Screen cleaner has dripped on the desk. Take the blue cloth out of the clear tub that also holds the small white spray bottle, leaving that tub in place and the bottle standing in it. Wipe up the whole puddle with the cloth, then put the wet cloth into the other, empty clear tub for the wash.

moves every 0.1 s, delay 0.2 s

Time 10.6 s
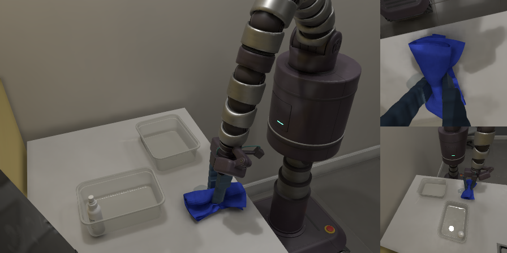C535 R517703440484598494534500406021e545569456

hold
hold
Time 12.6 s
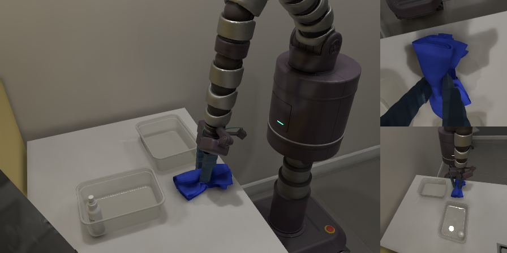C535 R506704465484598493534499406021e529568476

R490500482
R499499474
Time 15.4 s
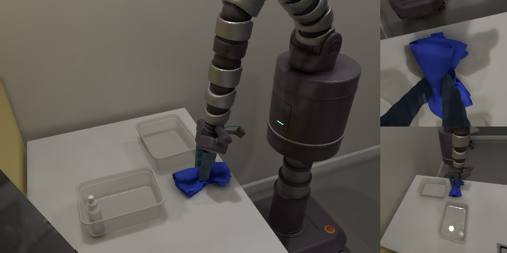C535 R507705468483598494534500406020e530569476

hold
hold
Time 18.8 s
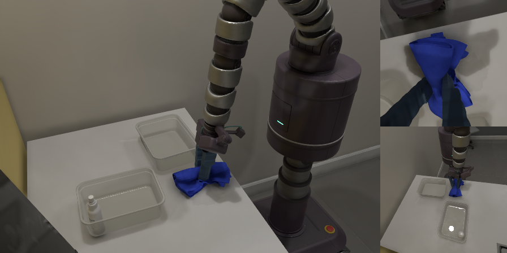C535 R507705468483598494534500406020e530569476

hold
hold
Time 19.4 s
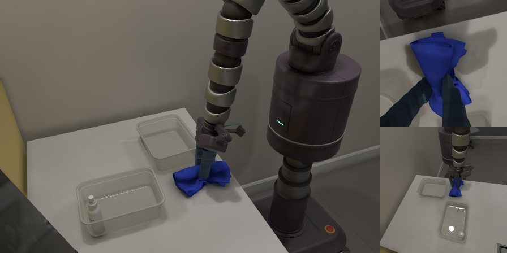C535 R507701468483598494533499405020e530565477

R496450505501505499500
R494450509501508499500
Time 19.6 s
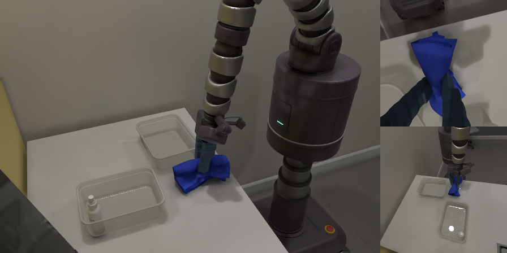C535 R506692469483598493530499405020e533557481

R490458513501512500500
R488468516501516500500
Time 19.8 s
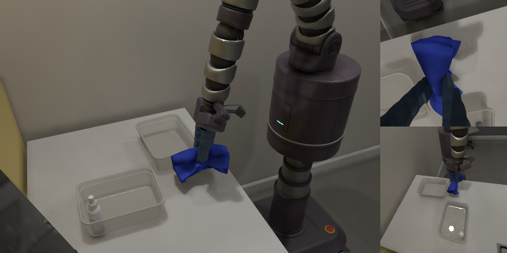C535 R505681470483598495525499403020e536547485

R486478518501518499500
R485486518501519500500
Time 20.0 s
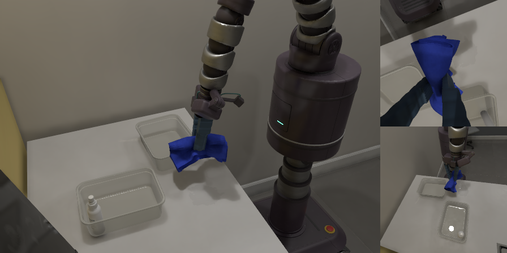C535 R502673474483598497514499401019e537542488

R485491518501519501500
R487494519501519501500
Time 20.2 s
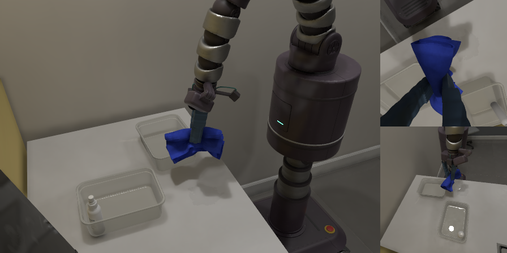C535 R498670477483599499500499400019e536540490

R487496519501519500500
R487498518501518500500
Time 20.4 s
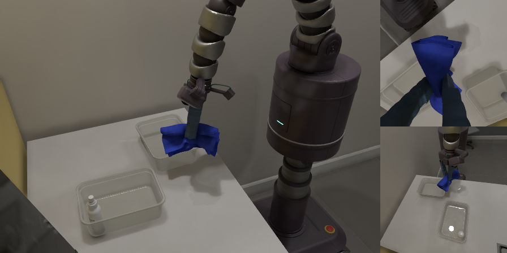C535 R495669481483599502486499401019e535540490

R487499517501518501500
R487499518501519501500
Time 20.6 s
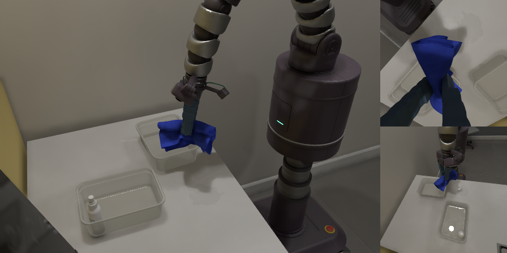C535 R492669485484599504473500404019e533540491

R487499518501519501500
R487499518501519501500
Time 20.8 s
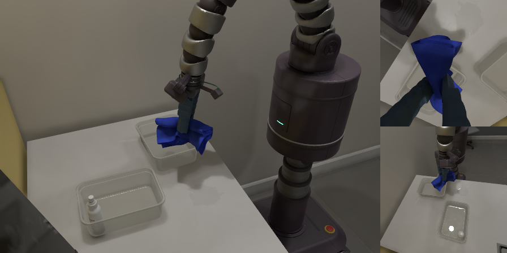C535 R489669489484599507460500408019e531541491

R487499519501518500500
R487499518500518500500
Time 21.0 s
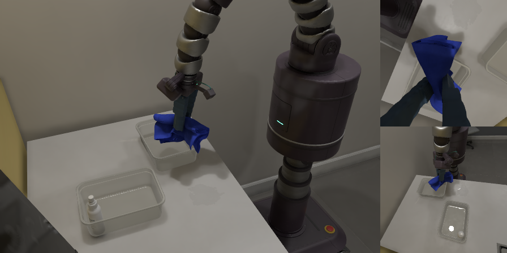C535 R486670493485599509447500415018e529542492

R485498518500519501500
R486498518501519501500
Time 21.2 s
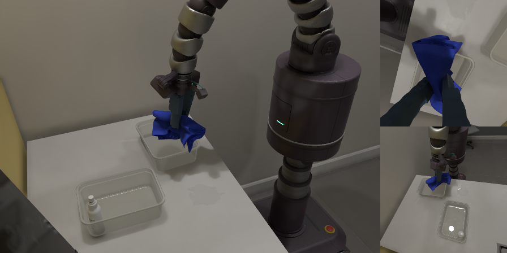C535 R483670497487599511437500423018e526543494

R488499518501519500500
R488499517500518501500
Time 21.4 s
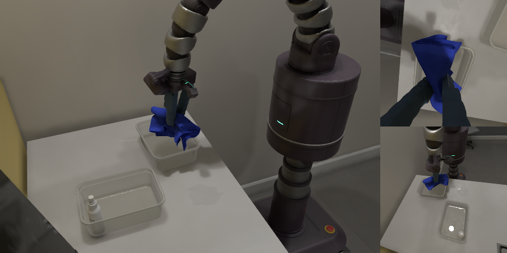C535 R479670500489599513426500432018e524544495

R487499516500517501500
R490500515501515500500
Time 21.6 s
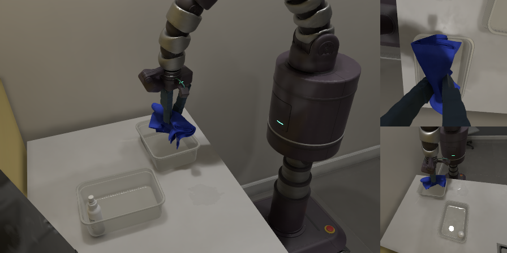C535 R476670504490599514418500443018e521546497

R493499511501512500500
R495497507500508501500
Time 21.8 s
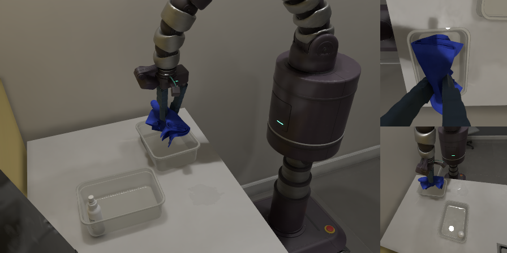C535 R474670507492599515412501452018e518547499

R498498504500504501500
hold
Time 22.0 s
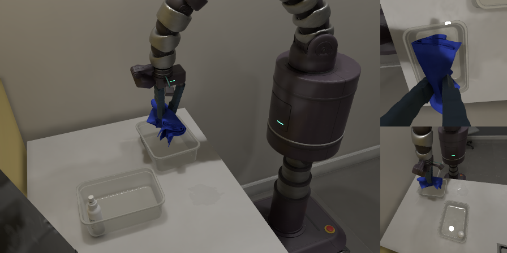C535 R472670509493599516409500458018e517548500

R501498500
hold
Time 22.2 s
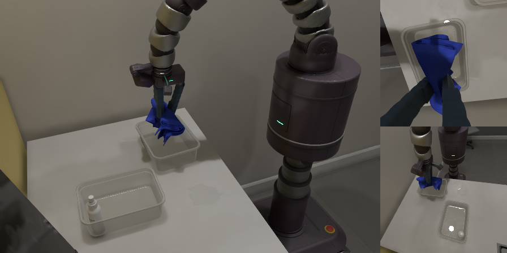C535 R472670509493598516409500458018e517548500

hold
hold
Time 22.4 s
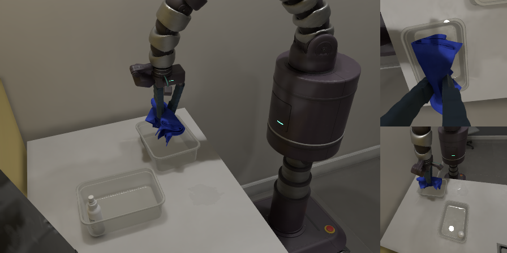C535 R472670509492598516409500458018e517548500

hold
hold
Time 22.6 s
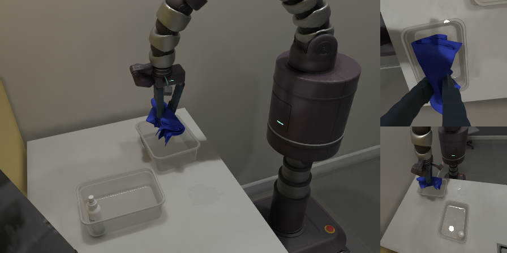C535 R472670509492598516409500458018e517548500

hold
hold
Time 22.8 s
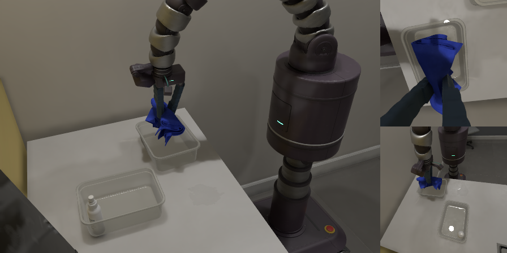C535 R472670509492598516409500458018e517548500

hold
hold
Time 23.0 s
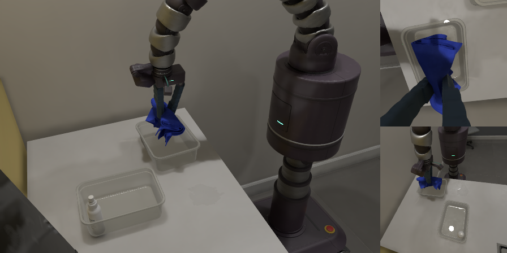C535 R472670509492598516409500458018e517548500

hold
hold
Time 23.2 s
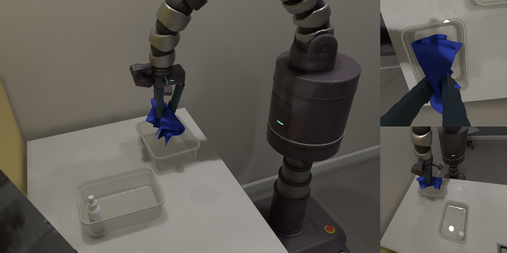C535 R472670509492598516409500458018e517548500

hold
hold
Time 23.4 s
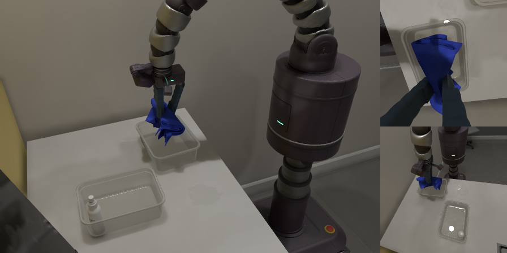C535 R472670509492598516409500458018e517548500

hold
hold
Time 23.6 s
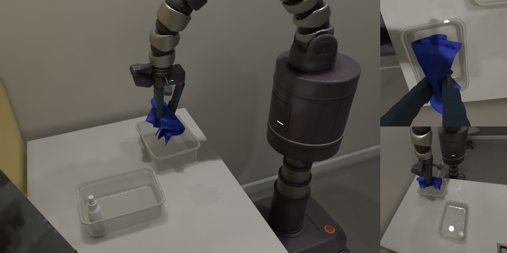C535 R472670509492598516409500458018e517548500

hold
hold
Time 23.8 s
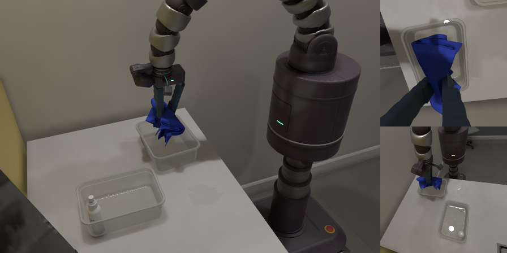C535 R472670509492598516409500458018e517548500

hold
hold
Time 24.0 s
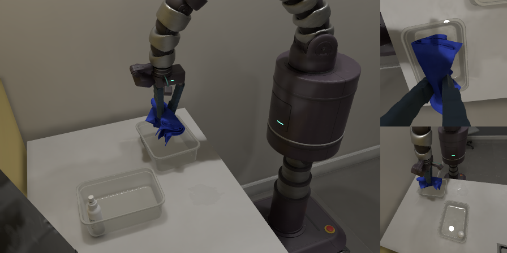C535 R472670509492598516409500458018e517548500

hold
hold
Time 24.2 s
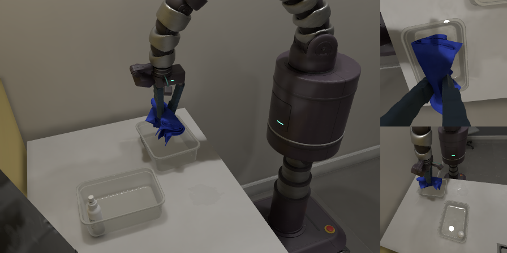C535 R472670509492598516409500458018e517548500

hold
hold
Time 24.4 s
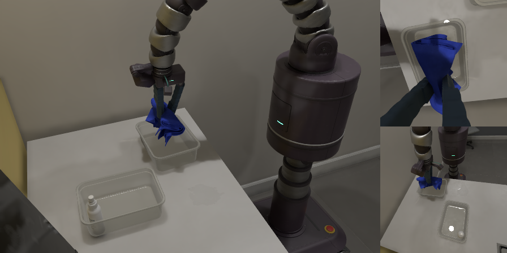C535 R472670509492598516409500458018e517548500

hold
hold
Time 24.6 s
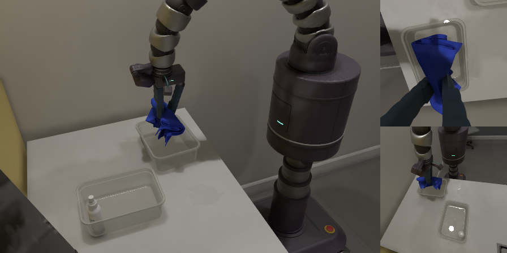C535 R472670509492598516409500458018e517548500

hold
hold
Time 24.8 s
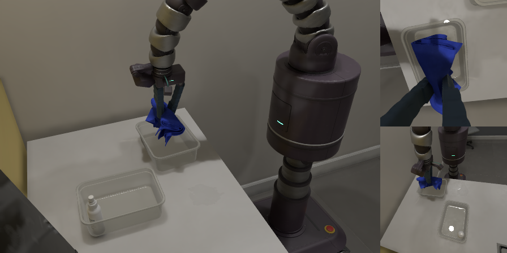C535 R472670509492598516409500458018e517548500

hold
hold
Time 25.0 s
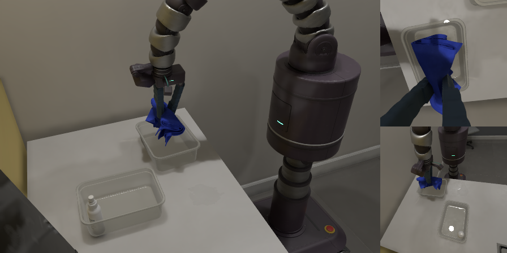C535 R472670509492598516409500458018e517548500

hold
hold
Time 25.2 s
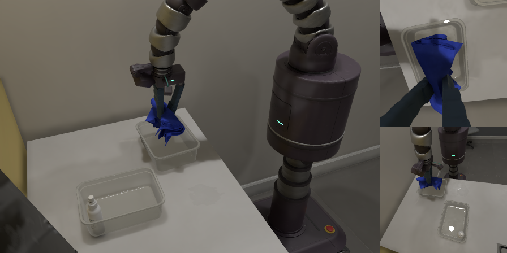C535 R472670509492598516409500458018e517548500

hold
hold
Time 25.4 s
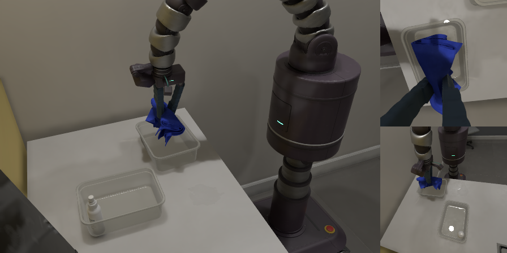C535 R472670509492598516409500458018e517548500

R501506500
R500514500
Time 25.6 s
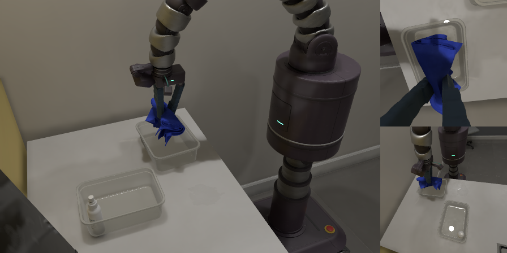C535 R472670509492598516409500458018e517548500

R500524500500502500500
R501532500
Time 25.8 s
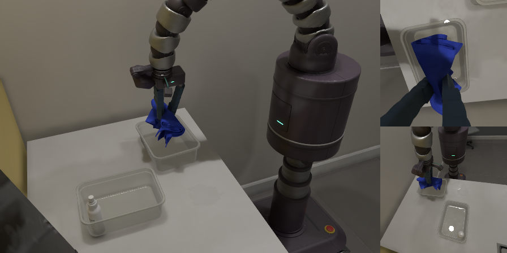C535 R472673509493598516409500458018e516550500

R501537500
R501538500
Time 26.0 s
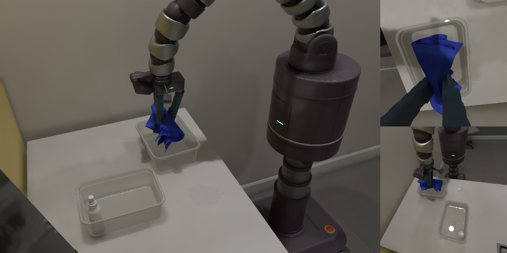C535 R472681509493598516409501459018e513556499

R502536500
R501531501
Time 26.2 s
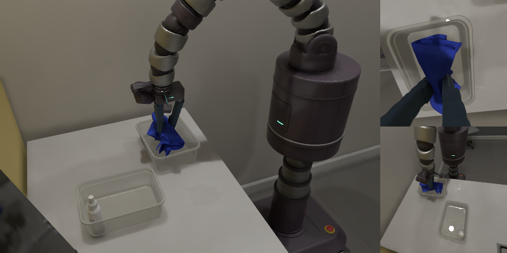C535 R472690509494598516409501459018e510563499

R502522501
R502514500
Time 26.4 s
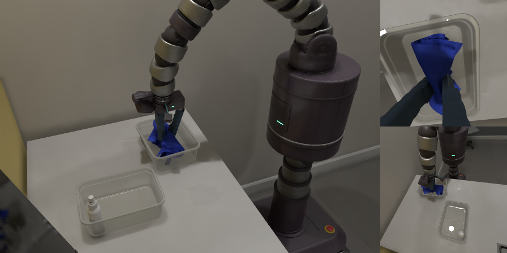C535 R472697509493598516409500459018e508569499

R501506499
hold
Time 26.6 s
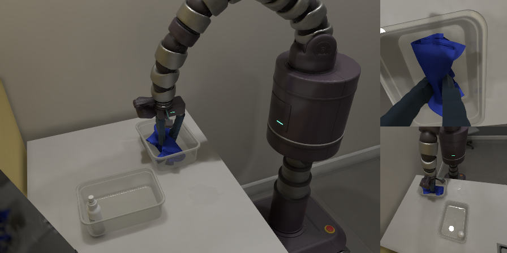C535 R472701509493598516409500459018e508572499

hold
R500498500500501500528
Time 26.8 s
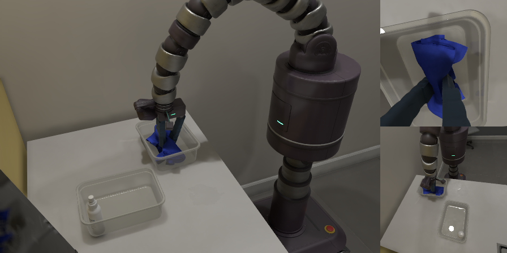C535 R472702509493598516409500459018e507573498

R498498500
R496499499500501500540
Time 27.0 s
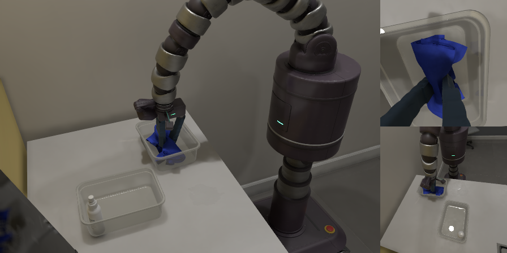C535 R472701509493598516409500459018e507573498

R495498498500500500533
R495495498
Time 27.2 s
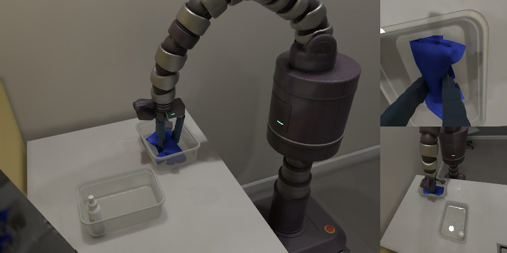C535 R471702508493598516409500460047e507573499

R498489498
R501481498
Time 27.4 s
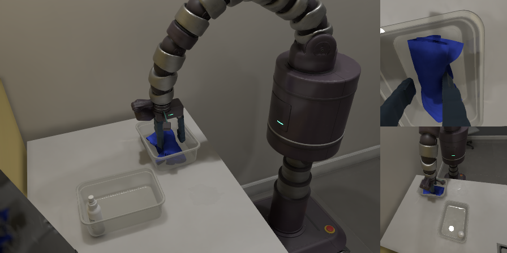C535 R470701508493598516409500459064e506573499

R503470497
R503462496
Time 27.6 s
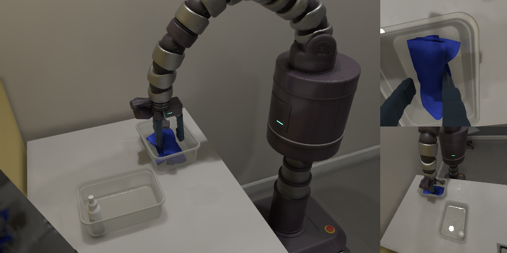C535 R470697507493598516409500459064e508570499

R503456495
R502453495
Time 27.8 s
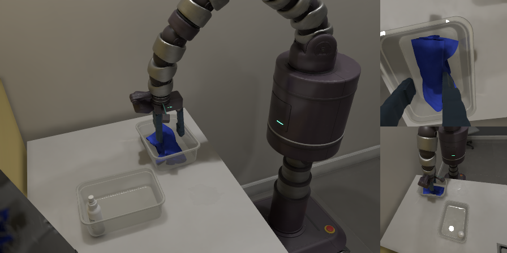C535 R470689507493599516409500459064e510563498

R503457496e514473498
R503462497e513478497
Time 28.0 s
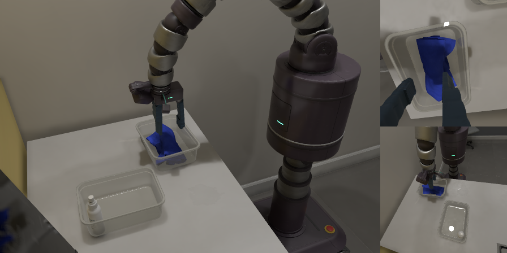C535 R471679505492598516409499459064e514555498

R502473498
R502482498
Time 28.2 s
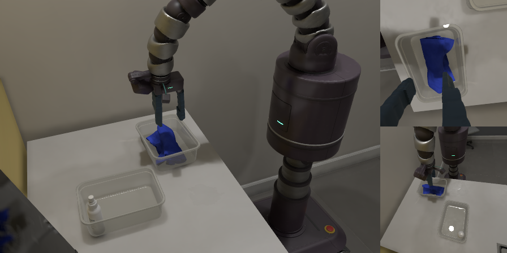C535 R471671505492598516409499459064e517550497

R500490499
hold
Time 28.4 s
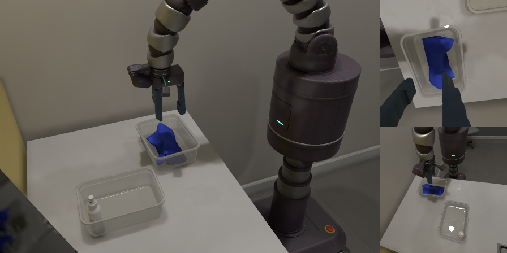C535 R472667504493598516409500459064e519547497

hold
hold
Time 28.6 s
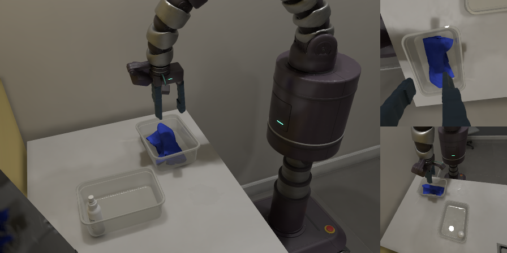C535 R471666504493598516409500459064e519547497

hold
hold
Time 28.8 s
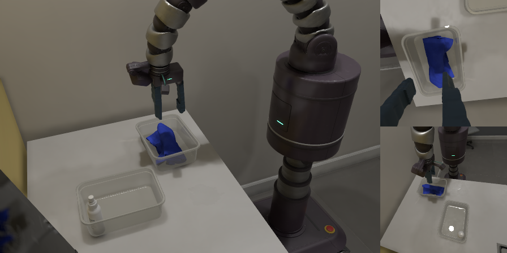C535 R471666504493598516409500459064e518547497

hold
hold
